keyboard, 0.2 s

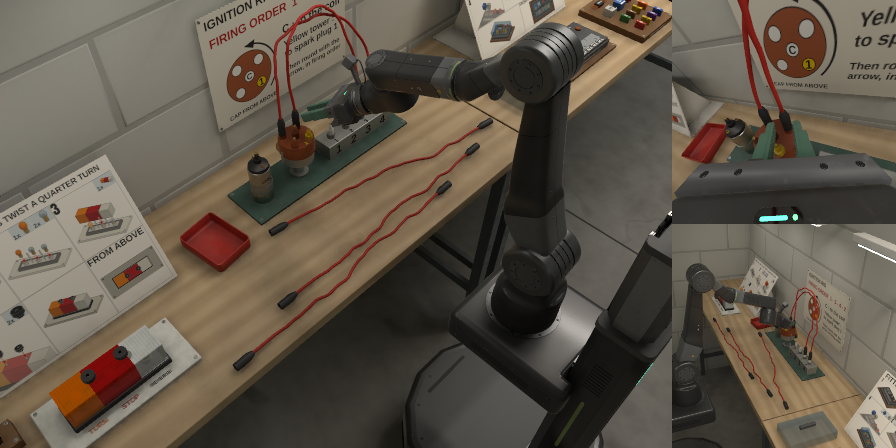R -83 941 1121, -85 46 25, 35 15 92, 24. Base. Camera 1118, -2 77 64, 100 3 0

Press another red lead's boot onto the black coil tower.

> d2 r9 s5 k8 e4 l1 z14
